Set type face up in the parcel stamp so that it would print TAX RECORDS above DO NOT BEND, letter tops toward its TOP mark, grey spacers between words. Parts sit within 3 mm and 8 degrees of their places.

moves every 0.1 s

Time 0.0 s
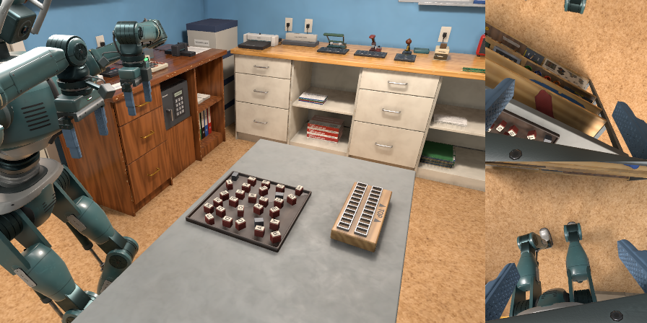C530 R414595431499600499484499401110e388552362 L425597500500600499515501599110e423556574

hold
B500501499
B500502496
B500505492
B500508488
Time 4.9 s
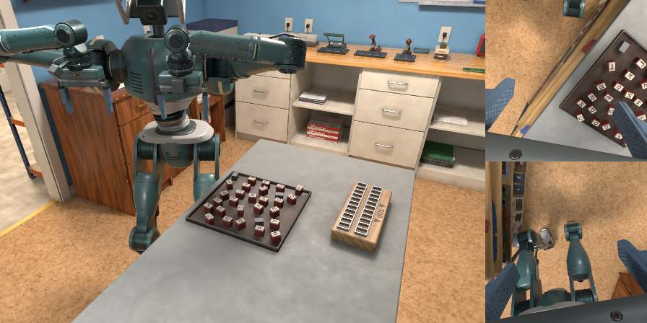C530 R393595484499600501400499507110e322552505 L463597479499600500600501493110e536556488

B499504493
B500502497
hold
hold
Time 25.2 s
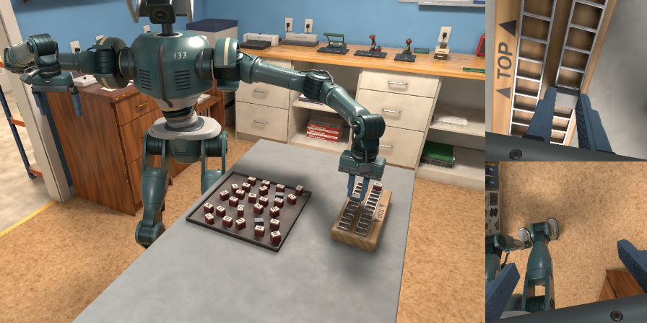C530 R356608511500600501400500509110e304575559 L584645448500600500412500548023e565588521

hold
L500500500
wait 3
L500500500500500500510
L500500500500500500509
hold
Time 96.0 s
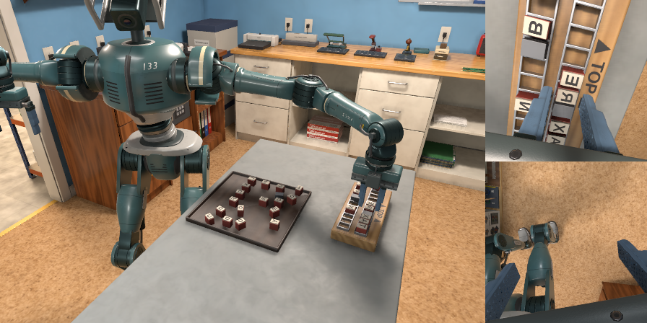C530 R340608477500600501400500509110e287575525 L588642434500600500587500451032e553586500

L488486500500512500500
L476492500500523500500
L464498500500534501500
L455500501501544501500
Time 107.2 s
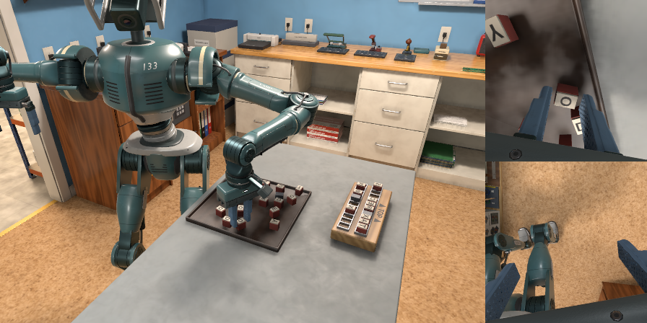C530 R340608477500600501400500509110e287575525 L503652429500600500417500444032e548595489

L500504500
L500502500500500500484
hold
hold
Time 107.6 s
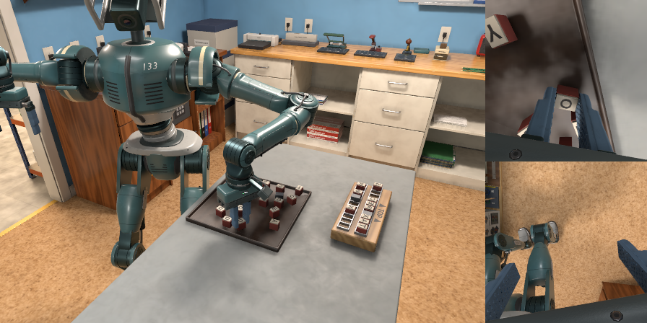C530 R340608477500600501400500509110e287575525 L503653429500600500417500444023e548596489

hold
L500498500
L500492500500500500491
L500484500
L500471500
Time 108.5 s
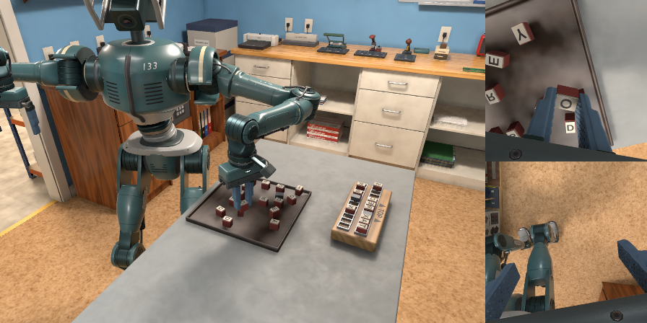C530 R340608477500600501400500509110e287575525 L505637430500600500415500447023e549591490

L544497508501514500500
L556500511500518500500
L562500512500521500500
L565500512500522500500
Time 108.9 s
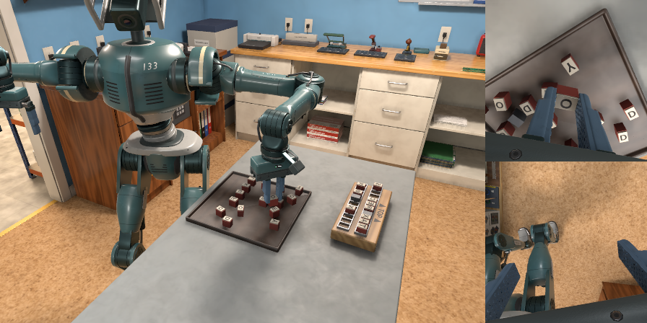C530 R340608477500600501400500508110e287575525 L527636434500600500405500470023e554583504

L566500512500522500500
L565500512500522500500
L565500512500522500500
L565500512500522500500
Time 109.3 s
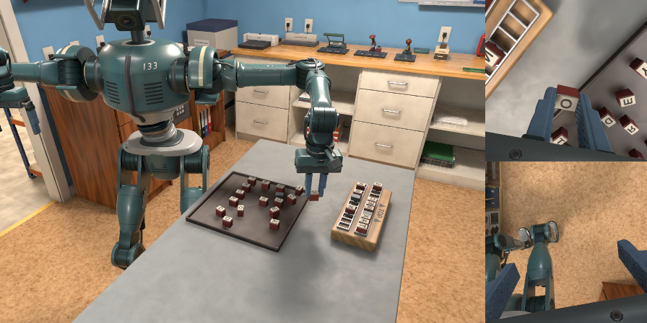C530 R340608477500600501400500509110e287575525 L556636439499600500400499502023e556576514

L564500512500522500500
L565500512500522499500
L562500512500521499500
L555502510501519500500
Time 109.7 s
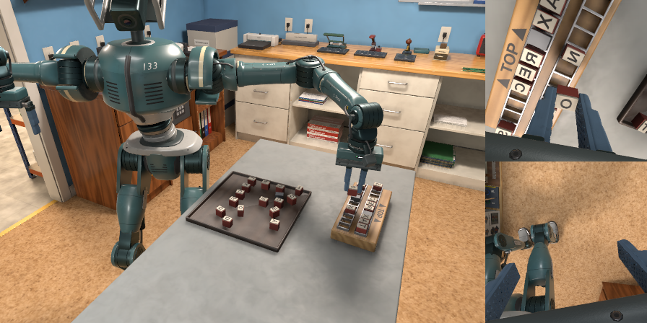C530 R340608477500600501400500509110e287575525 L583636445500600500405500532023e556575515

L544505508501516500500
L527505505500510499500
L514503502500505499500
hold
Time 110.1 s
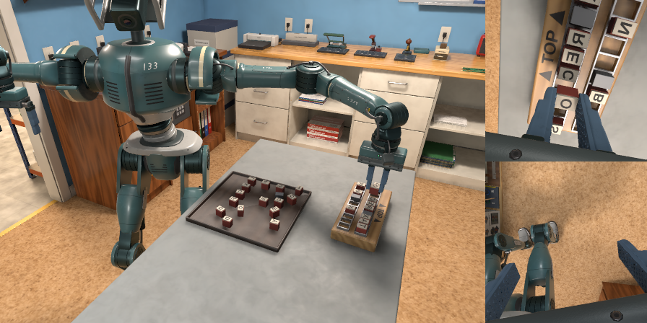C530 R340608477500600501400500509110e287575525 L596638448500600500412500547023e556579511

L500501499500501500500
L500500500
hold
L500501500
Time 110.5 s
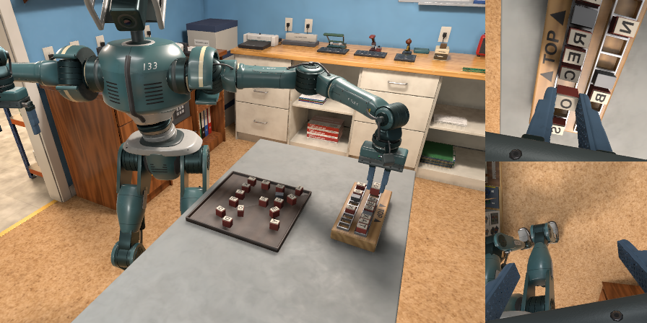C530 R340608477500600501400500509110e287575525 L596638447500600500412500548023e556579510

L500507500
L500513500
L500515500
L500514500
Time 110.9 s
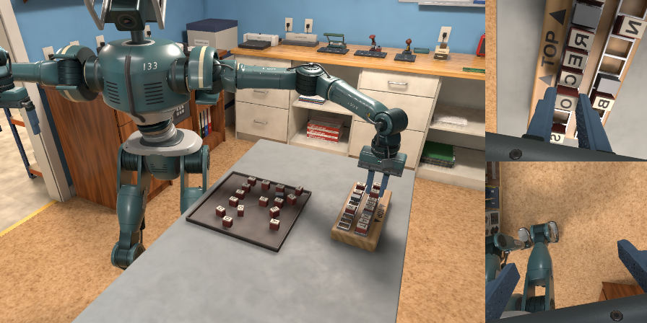C530 R340608477500600501400500509110e287575525 L596642447500600500412500548023e556580510

L500511500
L500508500
hold
hold
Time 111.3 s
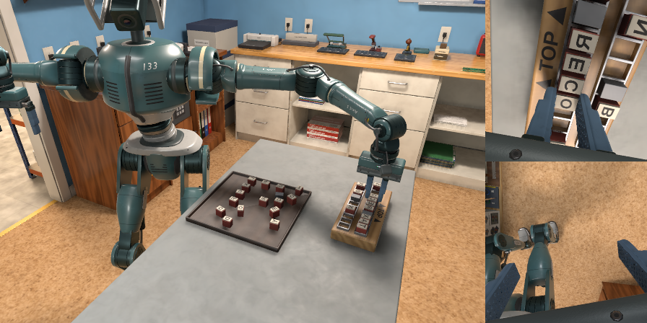C530 R340608477500600501400500509110e287575525 L597646448500600500412500548023e555580509

hold
L499501500500500500510
L499501500500500500509
hold
hold
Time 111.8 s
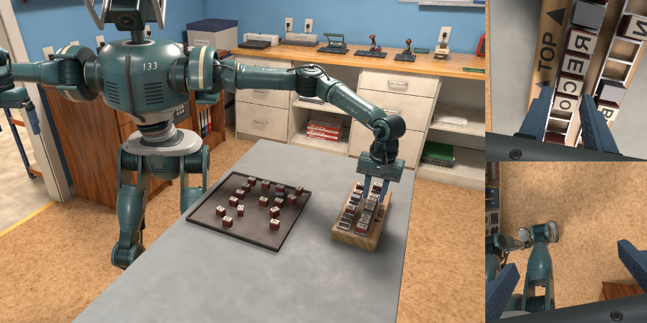C530 R340608477500600501400500509110e287575525 L596646447500600500412500548032e555580510

L501496500
L501491500
L498486500
L495483500
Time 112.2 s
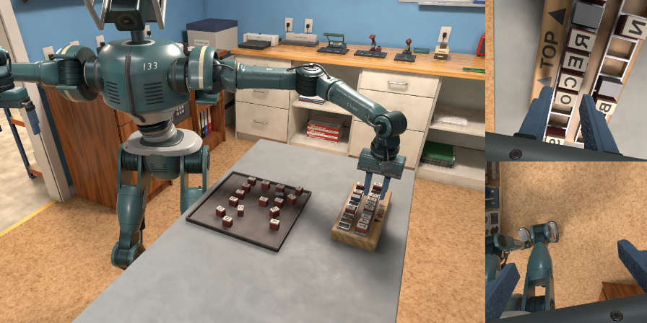C530 R340608477500600501400500509110e287575525 L596643447500600500412500548032e556579510

L486485501
L471492502
L455499504e501483524
L444501506e500484524
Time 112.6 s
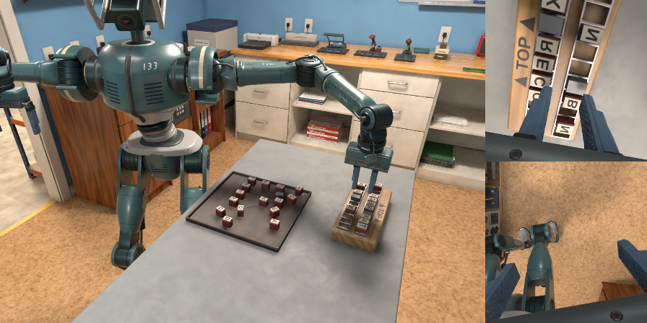C530 R340608477500600501400500509110e287575525 L585639448501600500412500548032e556574517

L437500506e499485522
L435500506500499501500e499489515
L433500506
L434500505
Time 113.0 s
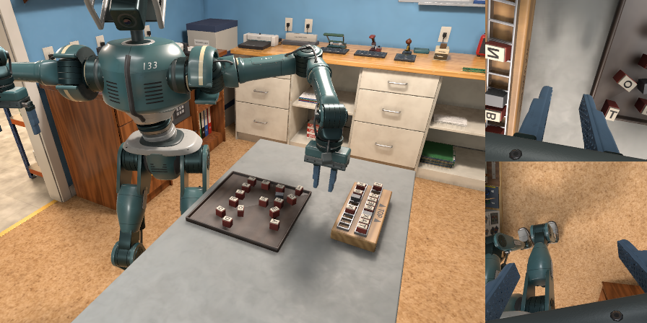C530 R340608477500600501400500508110e287574525 L557639451500600500412500547032e556568524

L435500505500499500500
L435501505
L439506505
L448513504
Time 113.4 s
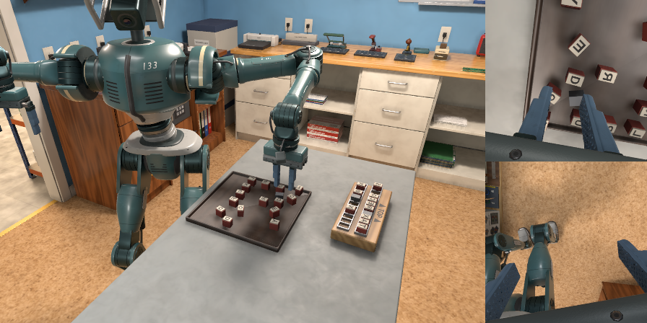C530 R340608477500600501400500509110e287574525 L530640453501600500411501546032e556570521

L463516503
L479512502
L491507501
L497503500
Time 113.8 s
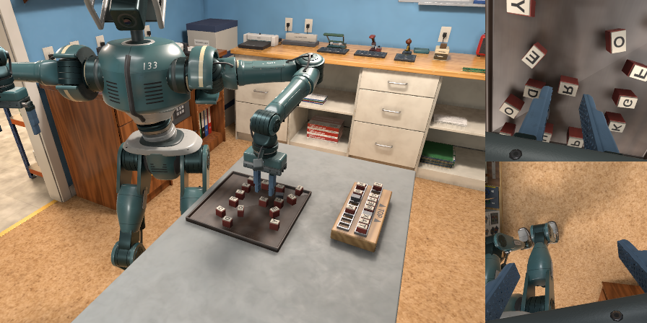C530 R340608477500600501400500508110e287574525 L519645454501600500411500546032e556573517

hold
hold
L500505501
L500510501
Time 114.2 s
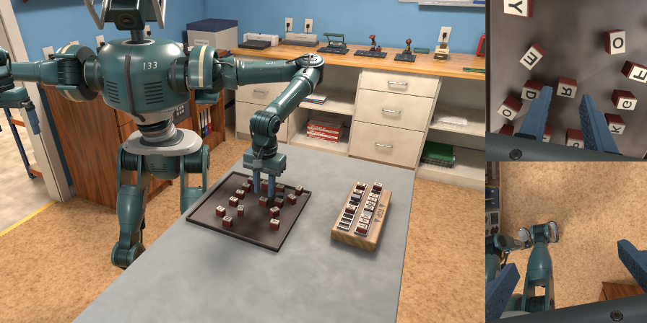C530 R340608477500600501400500509110e287574525 L519646454500600500411500546032e556574516

L500514501500501500500
L500515500
L500512500
L500508500
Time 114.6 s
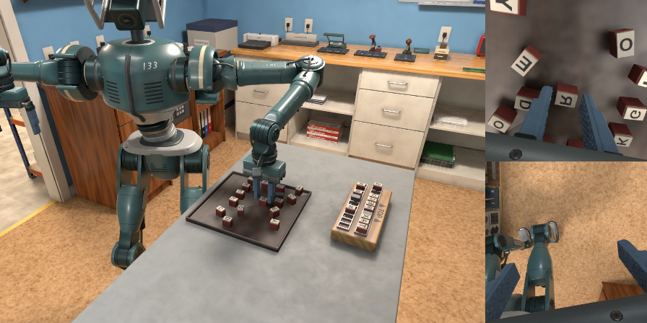C530 R340608477500600501400500509110e287574526 L519652454500600500412500547032e556575515

L500505500
L500502500500500500484
hold
hold
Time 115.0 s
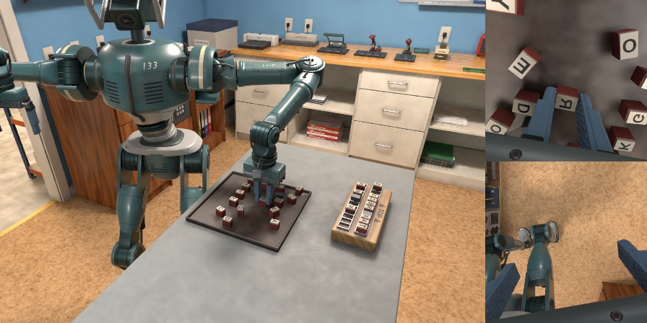C530 R340608477500600501400500509110e287574526 L519653454500600500412500547024e556575515

hold
L500499500
L500492500500500500492
L500484500
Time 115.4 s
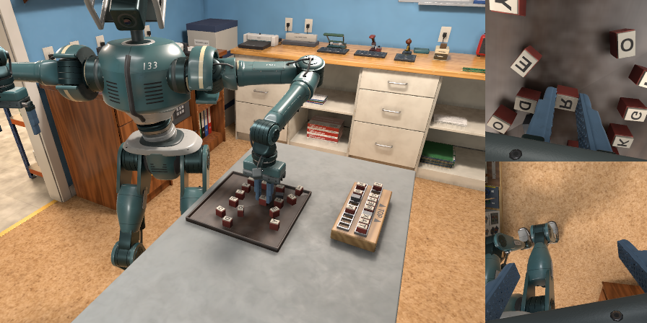C530 R340608477500600501400500509110e287574525 L519651454500600500412500547023e556575515

L500472500
L501463499500499500500
L504467499500495500500
L509480500500489500500
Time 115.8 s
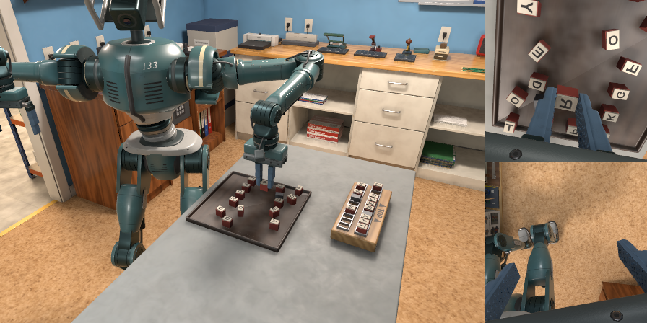C530 R340608477500600501400500509110e287574525 L520638454500600500409500542023e556572518

L519491500500478500500e500497511
L529497499500468500500e499496511
L537500498500460500500e499491513
L540501499500455499500e498489510
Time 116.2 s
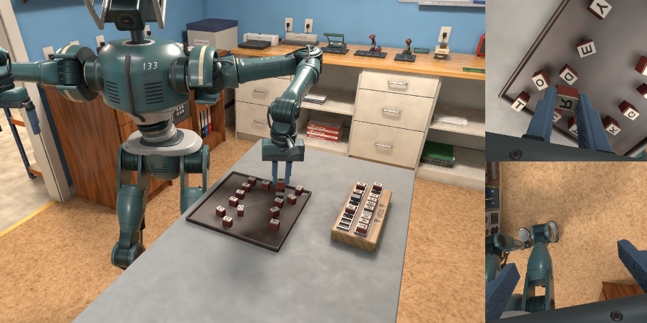C530 R340608477500600501400500509110e287575525 L533636453500600500400500494023e556569523

L543500499500452499500e499493511
L543500499500451499500e499495507
L542500498500452499500e499495503
L542501499500453499500e499497502
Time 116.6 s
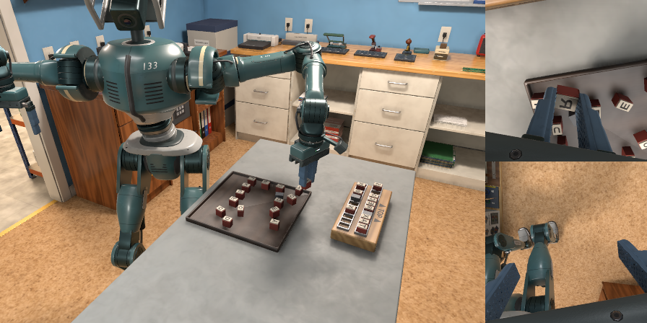C530 R340608477500600501400500509110e287575525 L551636453499600500429500429023e555566526

L542500499499453498500
L542500499500452499500
L543500498500452499500
L543500498500452499500
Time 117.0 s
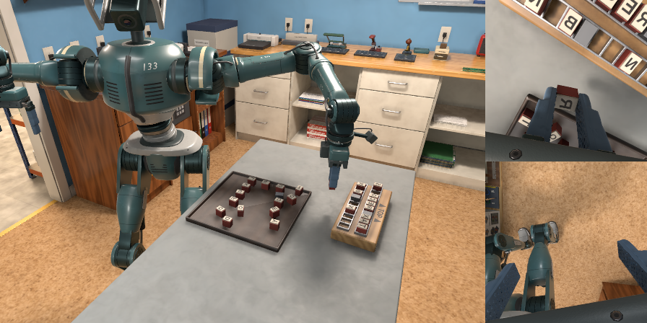C530 R340608477500600501400500509110e287575525 L570636453500600500492500400023e555567525

L542500499500452499500
L542500499500452499500
L542500499500452499500
L541501498500454498500
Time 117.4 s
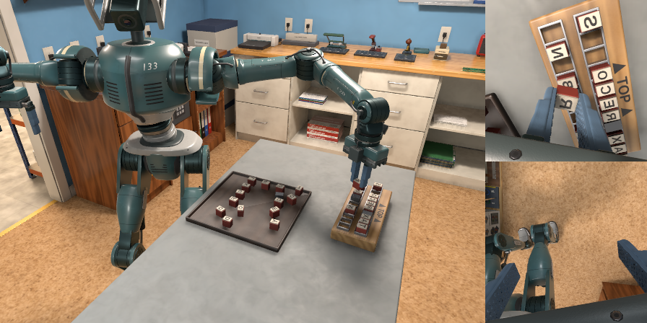C530 R340608477500600501400500509110e287575525 L588636452499600500559500419023e556570520

L535503499500460498500
L529504499500467499500
L519504500500479499500
L509503499500490499500
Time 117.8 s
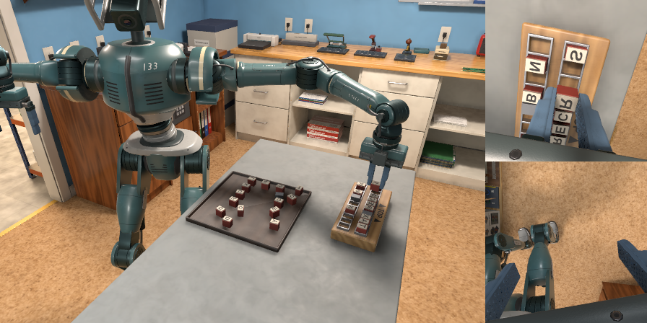C530 R340608477500600501400500509110e287575525 L598638452500600500587500450023e556576514

L503501500500496499500
L501500500500499500500
hold
hold
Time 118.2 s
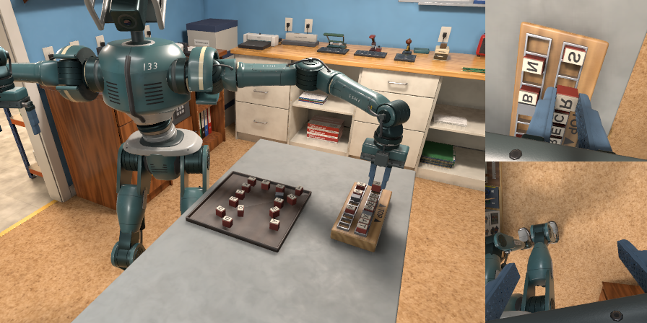C530 R340608477500600501400500509110e287575525 L599638452500600500588500452023e556576513

L500507500
L500513501
L500516501
L500514500
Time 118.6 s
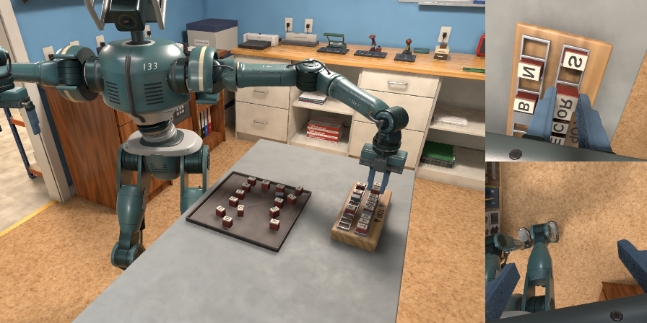C530 R340608477500600501400500509110e287575525 L599643452500600500588500452023e556577513

L499511500
L500507500
L500503500
hold
hold
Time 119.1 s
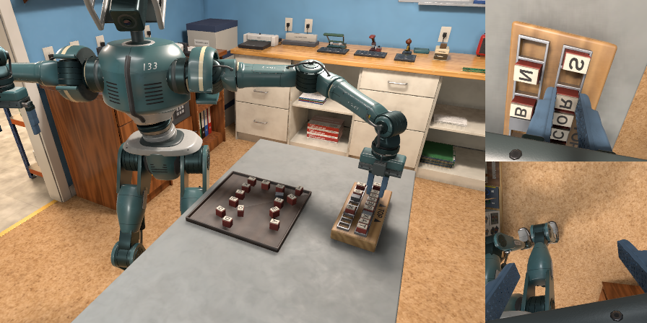C530 R340608477500600501400500509110e287575525 L599645452500600500588500452023e556577512

L500501500500500500510
L500501500500500500509
hold
hold
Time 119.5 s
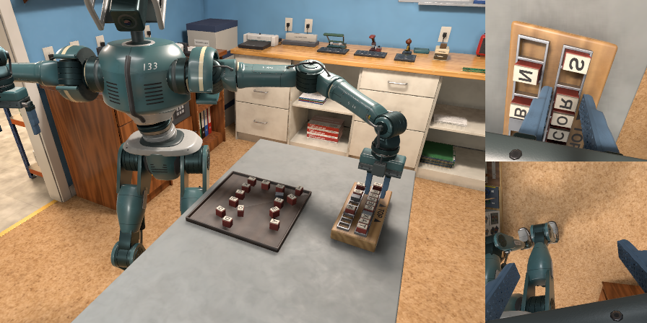C530 R340608477500600501400500509110e287575525 L599646452500600500588500452032e556577512

L500497500
L500491500
L499485500500501500500
L496483499500503500500
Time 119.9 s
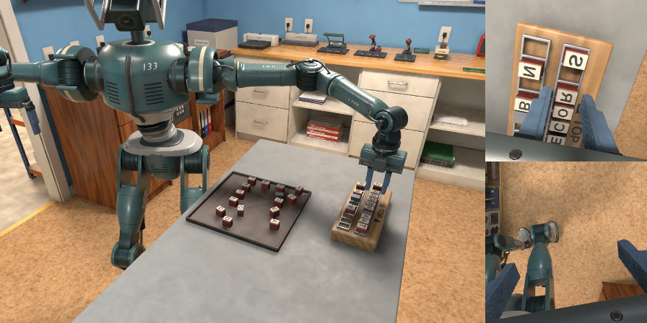C530 R340608477500600501400500509110e287575525 L599641452500600500587500451032e556577513

L486487497500511501500
L474493495500522501500
L461499493500533500500e501492513
L450500490500542500500
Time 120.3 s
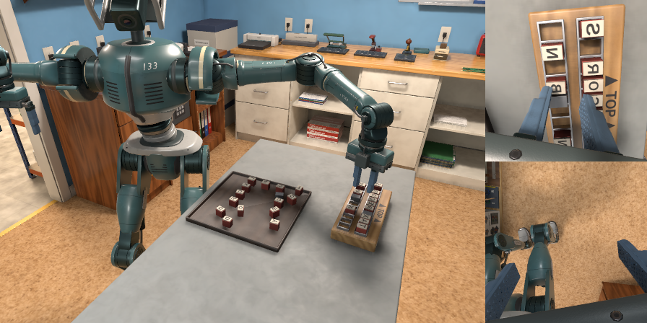C530 R340608477500600501400500509110e287575525 L586639450501600500563499422032e556573517

L444500489500547501500
L443501490501548501500
L441501489501549501500
L441500489500549501500
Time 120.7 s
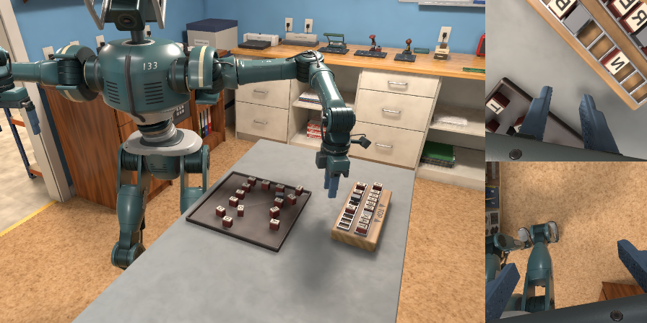C530 R340608477500600501400500509110e287575525 L561639445501600500497500400032e556572519

L442500489500548502500
L442500489501548501500
L441501489501549501500
L441500489500549501500
